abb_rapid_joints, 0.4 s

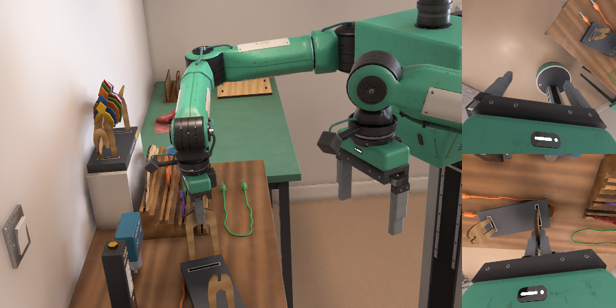R joints 87 28 -93 90 -93 86 -105, 628 -105 162, 0 0 -100, -23 -97 0, 6. L joints 114 62 -96 107 -74 101 -135, 528 348 374, 0 -1 -100, -1 -100 1, 110. Torso joints 710. Camera 1054 951 852, -40 -81 -43, -88 47 -7
T_ROB_R: MoveAbsJ [87.2,28.2,-93.1,89.8,-92.6,85.5,-105.0], vmax, fine, tool0;
T_ROB_R: g_MoveTo 5.8;
T_ROB_L: MoveAbsJ [114.4,62.2,-95.5,106.9,-74.1,101.4,-134.6], vmax, fine, tool0;
T_ROB_L: g_MoveTo 110.0;
Set_torso [710.2];

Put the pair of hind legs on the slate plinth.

T_ROB_R: MoveAbsJ [85.6,27.8,-93.8,88.5,-94.0,83.9,-105.8], vmax, fine, tool0;
T_ROB_R: g_MoveTo 0.0;
